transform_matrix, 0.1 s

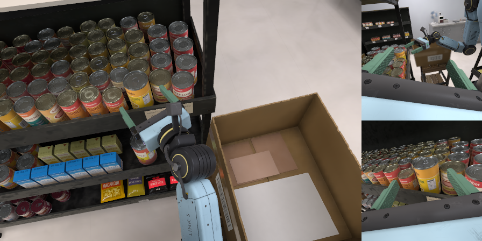R 418 -227 1191, 91 41 -12, 41 -91 1, 100. L 373 106 1318, -13 -99 -7, -94 15 -31, 110. Camera 48 -287 1675, 52 -3 -85, -16 -98 -6
right matrix: 0.108 0.409 0.906 0.418 0.054 -0.913 0.405 -0.227 0.993 0.005 -0.121 1.191; gripper: 0.100
left matrix: -0.316 -0.940 -0.132 0.373 -0.025 0.147 -0.989 0.106 0.949 -0.309 -0.070 1.318; gripper: 0.110

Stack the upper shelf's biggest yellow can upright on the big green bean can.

right matrix: 0.096 0.392 0.915 0.433 0.046 -0.920 0.389 -0.233 0.994 0.004 -0.107 1.212
left matrix: -0.316 -0.939 -0.133 0.373 -0.025 0.148 -0.989 0.106 0.948 -0.309 -0.070 1.318
